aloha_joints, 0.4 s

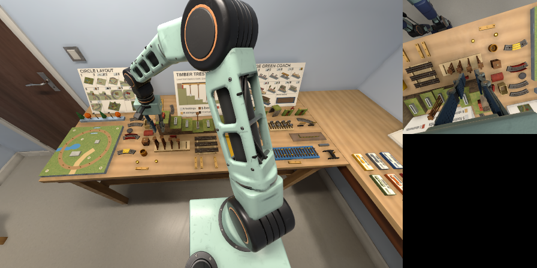R joints -19 34 26 94 -17 56 51, 445 322 179, 1 0 -100, 0 100 0, 29. Torso joints 430. Base. Camera -6 131 699, 61 -4 -79, -6 -100 0
[-0.336, 0.593, 0.449, 1.636, -0.302, 0.972, 0.889, 0.21, 0.430, 0.000, 0.000, 0.000]

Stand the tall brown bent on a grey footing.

[-0.340, 0.608, 0.443, 1.651, -0.307, 0.941, 0.894, 0.21, 0.430, 0.000, 0.000, 0.000]
